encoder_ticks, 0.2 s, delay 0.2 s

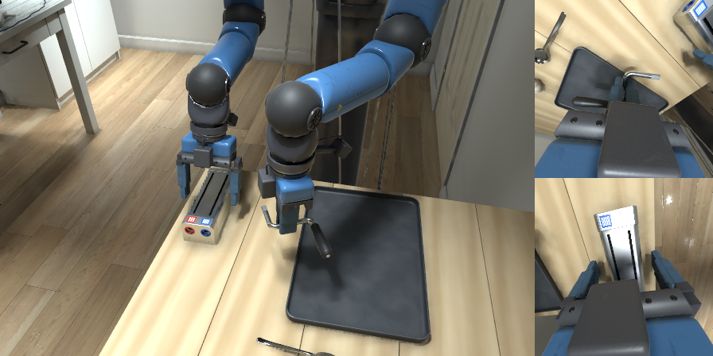R joints -8 -5 101 -1 -84 3, 452 -165 56, 22 2 -97, 10 -100 1, 94. L joints -22 25 73 3 -100 -36, 544 19 116, -3 -3 -100, -85 -52 5, 8. Torso joints 776. Camera 1066 157 648, -74 -24 -63, -30 95 -1
1953,1993,3200,2037,1097,2078,94,1799,2336,2883,2077,915,1634,8,776

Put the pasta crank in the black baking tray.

1953,1996,3124,2036,1172,2079,94,1799,2335,2884,2077,914,1634,0,776
